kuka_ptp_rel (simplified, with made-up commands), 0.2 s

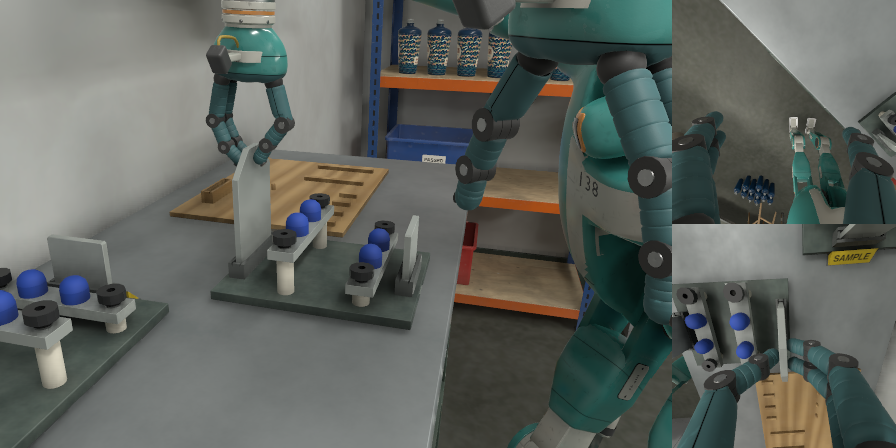R joints 114 62 -90 86 106 -85 86, 546 -217 1012, 2 -3 -100, 76 -64 3, 6, tips 0 -13 145, 12 11 147, -12 11 147. L joints 132 68 -107 92 -61 83 -47, 508 232 1071, 0 0 -100, 0 -100 0, 126, tips 0 75 145, 12 -74 147, -12 -74 147. Torso joints 455. Base. Camera 736 435 1180, -40 -84 -36, -91 42 2

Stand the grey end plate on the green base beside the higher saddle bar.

R: PTP_REL {A1 0.97, A2 0.18, A3 0.62, A4 -0.46, A5 0.59, A6 -1.48, A7 -0.23}
R: GRIP(13.7)
R: SET_thumb({thumb_x 0.0, thumb_y -6.1, thumb_z -0.1})
R: SET_index({index_x 0.0, index_y 6.0, index_z 0.0})
R: SET_middle({middle_x 0.0, middle_y 5.5, middle_z 0.0})
L: PTP_REL {A1 0.03, A2 0.07, A3 0.00, A4 0.11, A5 -0.01, A6 -0.01, A7 0.05}
